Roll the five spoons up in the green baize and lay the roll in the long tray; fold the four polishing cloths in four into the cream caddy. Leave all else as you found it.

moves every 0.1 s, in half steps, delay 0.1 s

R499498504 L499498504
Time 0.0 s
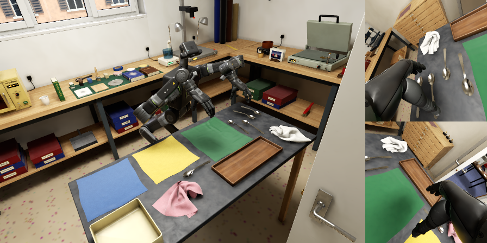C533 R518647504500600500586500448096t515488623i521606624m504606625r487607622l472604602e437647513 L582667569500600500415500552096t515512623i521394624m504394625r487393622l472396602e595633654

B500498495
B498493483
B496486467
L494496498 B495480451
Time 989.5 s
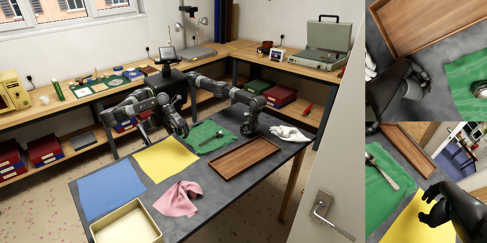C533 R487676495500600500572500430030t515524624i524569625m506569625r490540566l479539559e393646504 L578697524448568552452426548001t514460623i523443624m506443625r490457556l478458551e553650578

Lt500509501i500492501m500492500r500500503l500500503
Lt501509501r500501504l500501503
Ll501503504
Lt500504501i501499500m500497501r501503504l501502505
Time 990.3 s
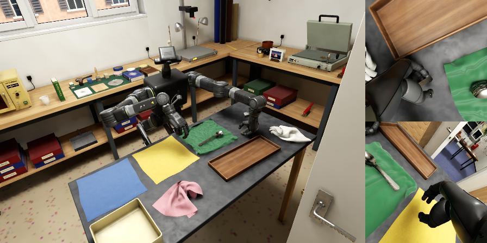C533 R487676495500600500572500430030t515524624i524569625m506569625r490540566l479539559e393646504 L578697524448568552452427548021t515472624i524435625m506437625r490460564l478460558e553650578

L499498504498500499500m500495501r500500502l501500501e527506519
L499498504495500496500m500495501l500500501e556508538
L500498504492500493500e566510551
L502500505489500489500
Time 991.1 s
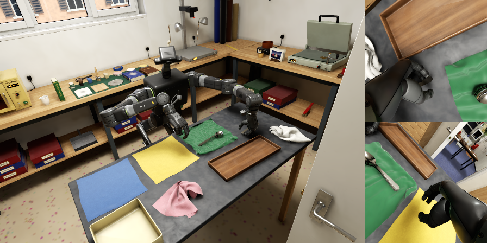C533 R487676495500600500572500430030t515524624i524569625m506569625r490540566l479539559e393646504 L578697523456578545445437555023t515472624i524435625m506432626r490460566l478461560e569652592

L499490502480500484500m500503499
L499486502483500483500
L499482502483502483500
L499480502481502482500
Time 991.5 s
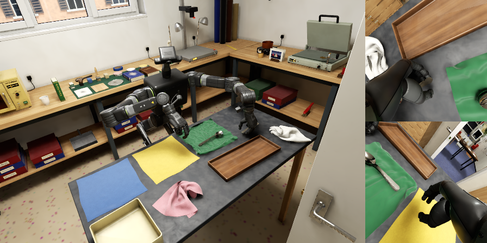C533 R487676495500600500572500430030t515524624i524569625m506569625r490540566l479539559e392646504 L579696523467589533437453563022t515472624i524435625m506434625r490460566l478461560e577652602

L499482502483502483500
L499484502486500486500e512490519
L499488502491500490500
L499492504493500495500
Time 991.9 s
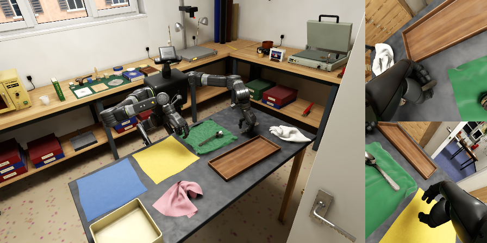C533 R487676495500600500572500430030t515524624i524569625m506569625r490540566l479539559e393646504 L579693522478595524434467568022t515472624i524435625m506434625r490460566l478461560e580651607

L499494504
L501496503498500499500
hold
hold
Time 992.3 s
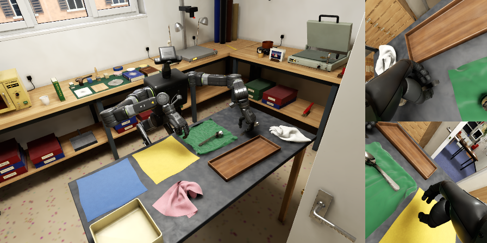C533 R487676495500600500572500430030t515524624i524569625m506569625r490540566l479539559e393646504 L579692523479595521433470568022t515472624i524435625m506434625r490460566l478461560e580651608

hold
L503498508498502499500t500506500i500494500m500494500
L508496512497502497500t500511500i500489500m500490500
L518496520496502494500
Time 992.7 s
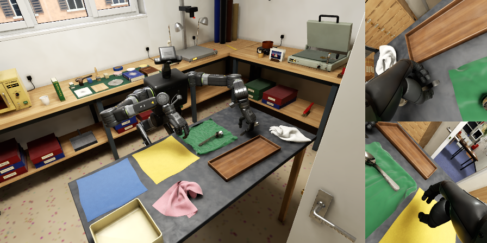C533 R487676495500600500572500430030t515524624i524569625m506569625r490540566l479539559e393646504 L580692523480596521434471569027t515474624i524432625m506432625r490460566l478461560e580651608

L524496526494502493500
L532496534492502493500
L537496538490502492500
L538494540490502492500
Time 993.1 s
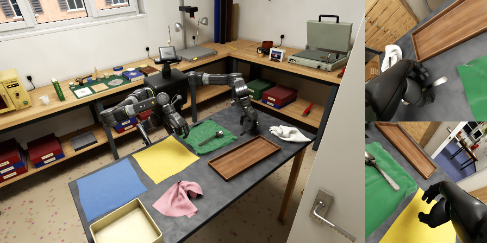C533 R487676495500600500572500430030t515524624i524569625m506569625r490540566l479539559e393646504 L586692529485598516433478571043t514482624i524424625m506424625r490460566l478461560e585652617

L538496540490502492500
L537498538491502490500
L536500535491502490500e513502550
L532502534492504493500
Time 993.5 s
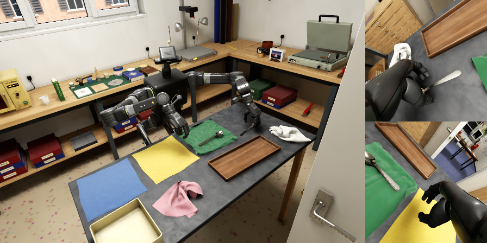C533 R487676495500600500572500430030t515524624i524569625m506569625r490540566l479539559e393646504 L593692535491599510433486573043t514483624i524424625m506424625r490460566l478461560e587653625

L529504530491504495500
L527506530493502495500
L528506528494502493500
L524506526494502493500
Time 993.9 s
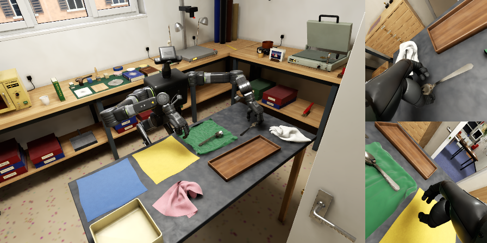C533 R487676495500600500572500430030t515524624i524569625m506569625r490540566l479539559e393646504 L600693541496600505434493575043t514483624i524424625m506424625r490460566l478461560e590655636

L519506522496502494500
L515504516495500496500
L509502510
L504500506498500499500
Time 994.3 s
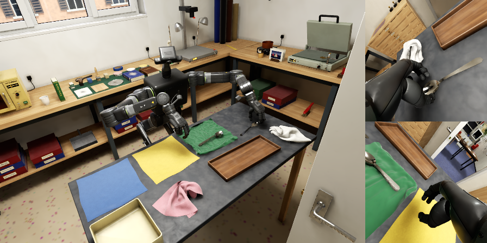C533 R487676495500600500572500430030t515524624i524569625m506569625r490540566l479539559e393646504 L604694544499600502435498576043t514483624i524424625m506424625r490460566l478461560e590656640

hold
hold
L497500501
hold
L497504501
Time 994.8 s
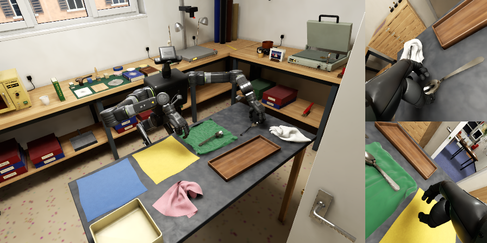C533 R487676495500600500572500430030t515524624i524569625m506569625r490540566l479539559e393646504 L604695544499600502435498576043t514483624i524424625m506424625r490460566l478461560e590656641

L499506502
L499510502
L499512502
L497512501
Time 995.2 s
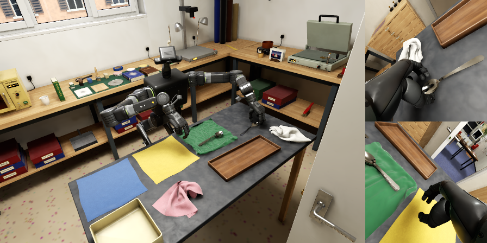C533 R487676495500600500572500430030t515524624i524569625m506569625r490540566l479539559e393646504 L604697544499600502435498576043t514483624i524424625m506424625r490460566l478461560e590657641

L497510501
L497510501
L499508502
L499506502
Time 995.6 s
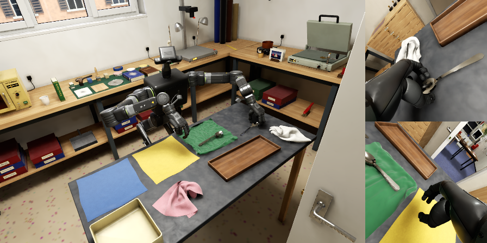C533 R487676495500600500572500430030t515524624i524569625m506569625r490540566l479539559e393646504 L604699544499600502435498576043t514483624i524424625m506424625r490460566l478461560e590658641

L499502502
hold
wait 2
Lt501494500i500504500m500505500
hold
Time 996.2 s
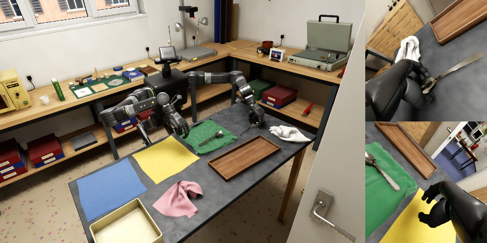C533 R487676495500600500572500430030t515524624i524569625m506569625r490540566l479539559e393646504 L604700544499600502435498576043t514483624i524424625m506424625r490460566l478461560e590658641

Li500504500
Lt500496500i500504500m500505500
Lt500501500i500504500m499500500
Li500504500
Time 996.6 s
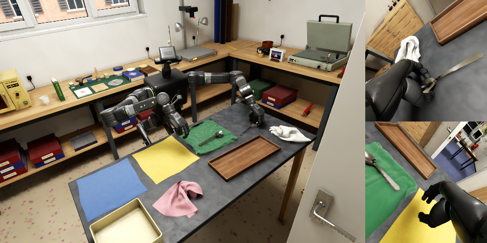C533 R487676495500600500572500430030t515524624i524569625m506569625r490540566l479539559e393646504 L604700544499600502435498576033t515478625i524430625m506429626r490460566l478461560e590658641

Lt500499500i500499500m500501500
Lt500490499i499502500m500505499r500499499l501500499
Lt501483496i499505499m500508498r500500497l501500497
Lt501481495i499508498m500509497
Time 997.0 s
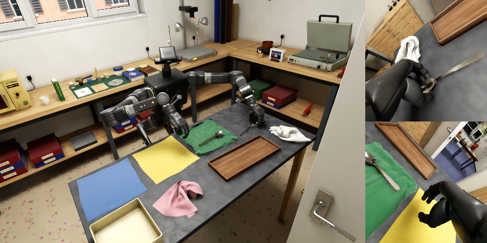C533 R487676495500600500572500430030t515524624i524569625m506569625r490540566l479539559e393646504 L604700544499600502435498576032t515476625i524430625m506429625r490460565l479461559e590658641

Li499508498m500510497r500500497
Lt501483496i499510498m500511497r500500497l501500497
Lt501482496
Lr500500497
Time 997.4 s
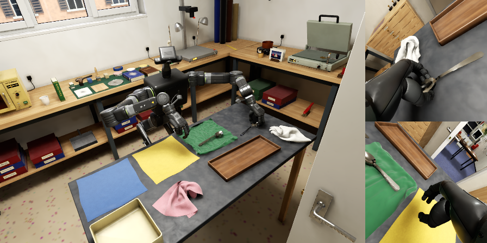C533 R487676495500600500572500430030t515524624i524569625m506569625r490540566l479539559e393646504 L604700544499600502435498576030t515476624i524431625m506430625r490460561l479461555e590658641

Lt501480495r500499497l500500498
Ll500500498
Lt502479494m500511496r500499498l500500498
hold
Lr500499498l500499498
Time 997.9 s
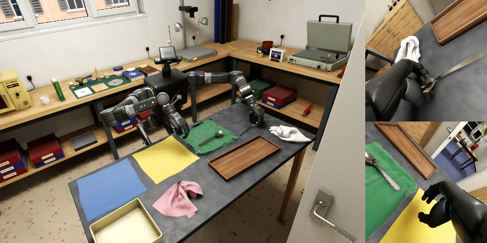C533 R487676495500600500572500430030t515524624i524569625m506569625r490540566l479539559e393646504 L604700544499600502435498576030t515476624i524431625m507430625r490459558l479460553e590658641

hold
hold
Lr499499499l500499499
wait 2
Lt502475493i498511497m499513496r500499500l500499500
Lt502474492i498512497m499513495
L499496502
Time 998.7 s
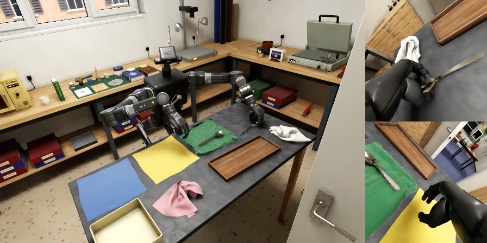C533 R487676495500600500572500430030t515524624i524569625m506569625r490540566l479539559e393646504 L604700544499600502435498576030t515476624i524431625m506431625r490458556l478458551e590658641

L499494502
L499492502500502500500
L498490499
L498490499
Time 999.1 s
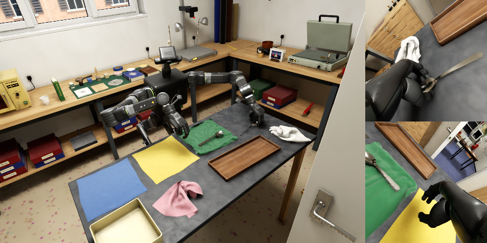C533 R487676495500600500572500430030t515524624i524569625m506569625r490540566l479539559e393646504 L604699544499600502435498576030t515476624i524432625m506431625r490457556l478458551e590658641

L497492501501500503500
L499492502
L499490502
L497488501499504502500
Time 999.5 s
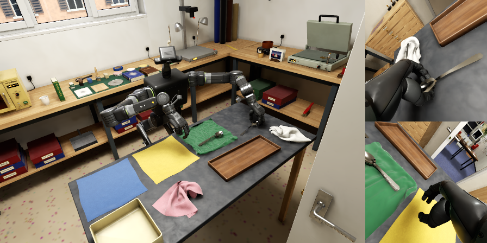C533 R487676495500600500572500430030t515524624i524569625m506569625r490540566l479539559e393646504 L604698544497600503435496576026t515473624i523433625m506432625r490457556l478458551e590658641

L497488503501504503500t501486495i499508498m500508498
L499486504502504505500t500495499i500505499m500506499
L499484504502504505500t499499501i500503500m500504500
L497482503502506507500t500497499i500504499m500505499e500488500
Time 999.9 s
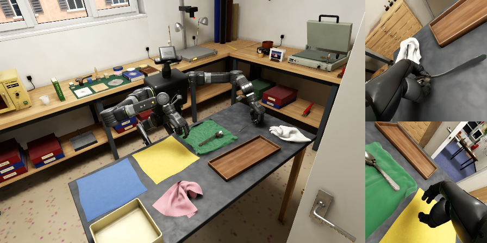C533 R487676495500600500572500430030t515524624i524569625m506569625r490540566l479539559e393646504 L604696544495600504437494578001t516457620i523442623m506442623r490457556l478458551e590657641

L497482503500506506500t500494498
L497482503502506507500t501493498i500504499m500505499
L497482503502506507500
L495480502503506508500i499504499
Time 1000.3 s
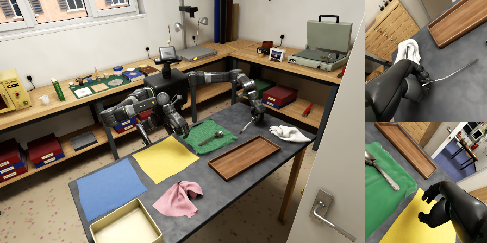C533 R487676495500600500572500430030t515524624i524569625m506569625r490540566l479539559e393646504 L603693545490599505442490580000t516455620i523443623m506446623r490457556l478458551e590655640

L492478503503506508500t500494498i499506499m500503499
L491476501503504508500
L491476501504504506500
L491476501504506506500t501493498i499506498m500503500
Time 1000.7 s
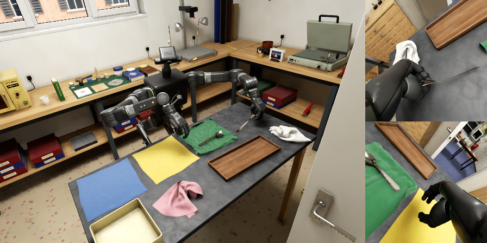C533 R487676495500600500572500430030t515524624i524569625m506569625r490540566l479539559e393646504 L601689545485599508445485582000t516455621i523444624m506447622r490457556l478458551e590654639

L490476503504506506500m500503499
L491478501503506508500t501497500i499505499m500502500
L493480502504504506500t501499500i500503499m500501500
L496484500502504505500i500504499
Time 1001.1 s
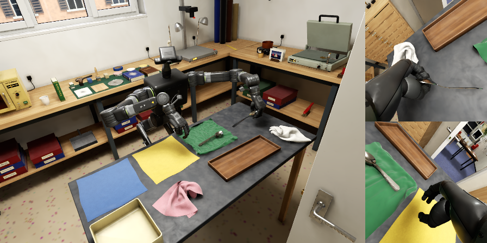C533 R487676495500600500572500430030t515524624i524569625m506569625r490540566l479539559e393646504 L600685545481598512449480584000t516455622i523445624m506447623r490457556l478458551e590652636

L495488502t501497499m500502500
hold
L497496501
Lt500496499
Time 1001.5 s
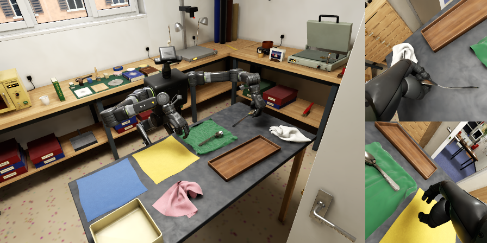C533 R487676495500600500572500430030t515524624i524569625m506569625r490540566l479539559e393646504 L599684545480597512450479584000t516455622i524445624m506448624r490457556l478458551e590652636

hold
hold
L499500502502500501500t501495498i499504499m500502499
L499502502504500500500
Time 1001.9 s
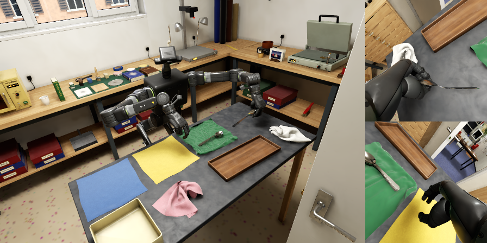C533 R487676495500600500572500430030t515524624i524569625m506569625r490540566l479539559e393646504 L599684545480597512450479584000t516455622i524445624m506448624r490457556l478458551e590652636

L502506501506500500500
L504508500509500499500
L506514500513500500500
L506514500515500499500
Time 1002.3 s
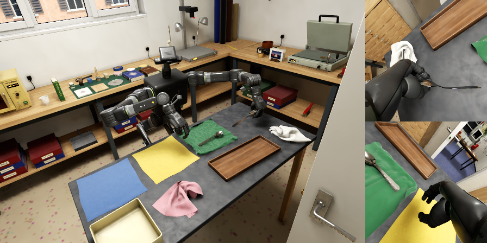C533 R487676495500600500572500430030t515524624i524569625m506569625r490540566l479539559e393646504 L600686545480597517450475583000t517455622i523446625m506448624r490457556l478458551e589651634

L507516498515500501500
L507516498515500499500t499496499
L504518500515500501500t499497499
L504514500513500500500
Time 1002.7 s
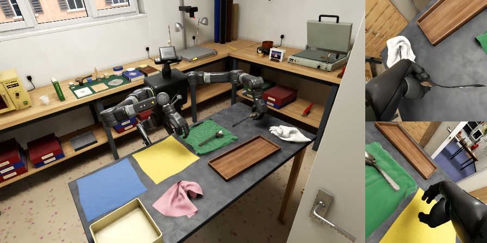C533 R487676495500600500572500430030t515524624i524569625m506569625r490540566l479539559e393646504 L602690545480594528450465579000t517454622i523448624m506448624r490457556l478458551e588651627

L504514501513500500500
L504514501511500500500
L502514501509500499500
L502512501509500499500
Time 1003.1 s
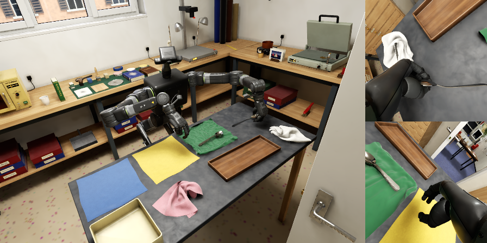C533 R487676495500600500572500430030t515524624i524569625m506569625r490540566l479539559e393646504 L603692545479591535450460577000t517454622i523448624m506448624r490457556l478458551e587651624

L502512501506500500500
L502512501506500500500
L502514501508500501500
L502514501509500499500
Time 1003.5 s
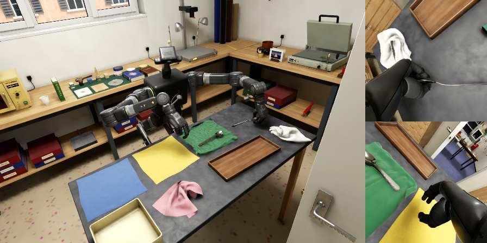C533 R487676495500600500572500430030t515524624i524569625m506569625r490540566l479539559e393646504 L603696545479589540450455574000t517454622i523448624m506448624r490457556l478458551e586652620

L500512500506500500500
L502510501504500500500
L501506503504500500500
L499502502t500496499i500502500m499503499
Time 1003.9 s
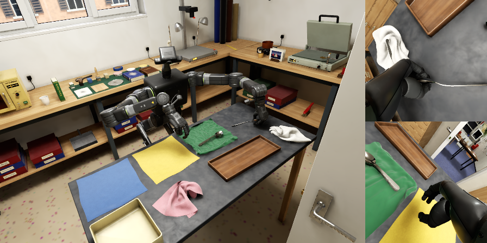C533 R487676495500600500572500430030t515524624i524569625m506569625r490540566l479539559e393646504 L604698545479588544450452572000t517454622i523448624m506448624r490457556l478458551e585653618

hold
Lt500495498
L499498502t500494497i499504498m500504498
Lt500493497
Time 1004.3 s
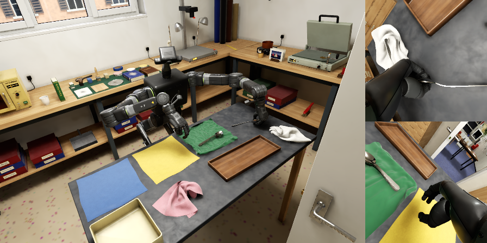C533 R487676495500600500572500430030t515524624i524569625m506569625r490540566l479539559e393646504 L604698545479587544450452572000t516454622i523448624m506448624r490457556l478458551e585653618

hold
Lm500504498
hold
L499498502500502500500t500497499i500502500m500502499
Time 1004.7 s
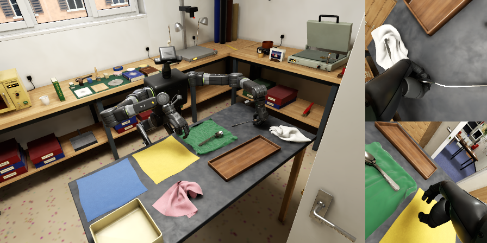C533 R487676495500600500572500430030t515524624i524569625m506569625r490540566l479539559e393646504 L604698545479587544450452572000t516453621i523449624m506449624r490457556l478458551e585653618

L499498502500504500500t500500499i500501500m499500500
L497498501499506502500t500501500i500499500m500499500
L497498501499510502500t500502500i500499499m500498500e499494497
L497498501500512500500t500502500i500498499m500497500
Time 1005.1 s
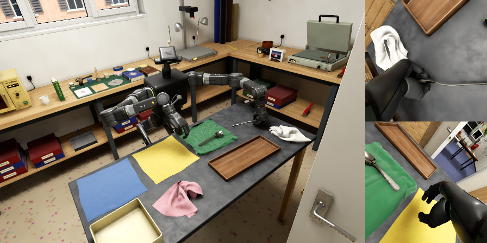C533 R487676495500600500572500430030t515524624i524569625m506569625r490540566l479539559e393646504 L604699545480587545454451574000t516455622i524447624m506447624r490457556l478458551e585653618

L499498502500514500500t500503500i500498499m500497500
L497498501500516500500i500497500m500497500
L497498501497514501500
L497498501497512501500
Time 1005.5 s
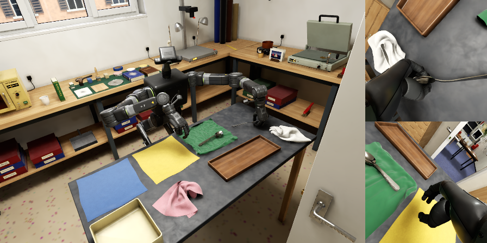C533 R487676495500600500572500430030t515524624i524569625m506569625r490540566l479539559e393646504 L604699545485587547461451578000t516458622i524444624m506444624r490457556l478458551e585652618

L499498502500508500500
L499498502i499501500
L499498502500502500500
hold
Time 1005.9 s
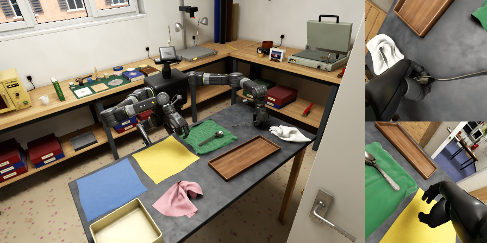C533 R487676495500600500572500430030t515524624i524569625m506569625r490540566l479539559e393646504 L604699545487587547464451580000t516458622i523444624m506444624r490457556l478458551e585653617

hold
hold
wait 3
L499498502498502499500t500508502i501494501m500493501r500500503l501502502
L497498501496504499500t499516502i501484501m500486501r500501504l500501503
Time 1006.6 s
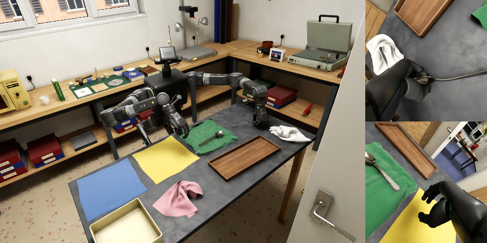C533 R487676495500600500572500430030t515524624i524569625m506569625r490540566l479539559e393646504 L604699545487587547465452580000t516458622i523444624m506444624r490457556l478458551e585653618

L497496501493506497500t499517502i501481501r500502507l501502506
L497496501491508496500t499513501i500485500m500491500l500501503
L499498502488510498500i500488501r500500504l500500502
L499500502486510497500i500490501r500500502l501501503
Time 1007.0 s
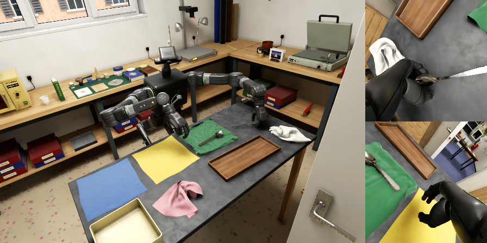C533 R487676495500600500572500430030t515524624i524569625m506569625r490540566l479539559e393646504 L604698545490590543467456584030t515475624i523430624m506429625r490459563l478460556e586653620

L499502502486512497500i501491501r500500502
L499502502484512496500t500501500
L499502502484512498500i501492501r500501501l500500501
L499500502485512499500r500501501l500500501
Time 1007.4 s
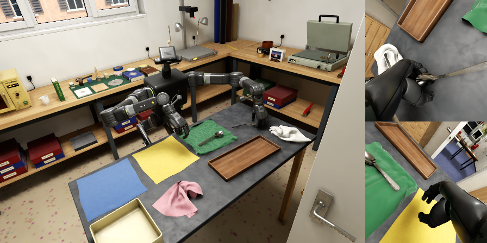C533 R487676495500600500572500430030t515524624i524569625m506569625r490540566l479539559e393646504 L604698544495594534473466590034t515477624i523427624m506428625r490459565l479461559e588654625

L497500503487512500500i501494502
L497500501490510498500i501496502m501500501
L497500501492508499500
L497502501494506500500i501498501
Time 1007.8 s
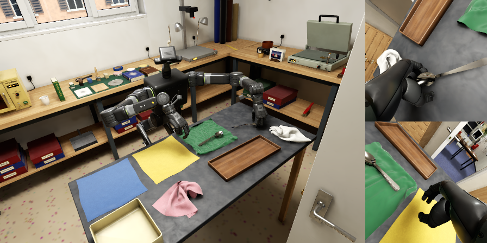C533 R487676495500600500572500430030t515524624i524569625m506569625r490540566l479539559e393646504 L604698544498596526480474594036t515477624i524425626m506428625r490460566l479461560e589656630

Li501499500
Li501500500
Lm500501499
L499500504i500501500
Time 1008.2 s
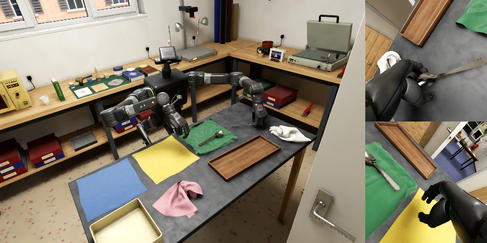C533 R487676495500600500572500430030t515524624i524569625m506569625r490540566l479539559e393646504 L604698544499597524482476595036t515478624i524425626m507428626r490460566l479461560e589657632

Lm499501499
Li499502500
hold
Li499502499
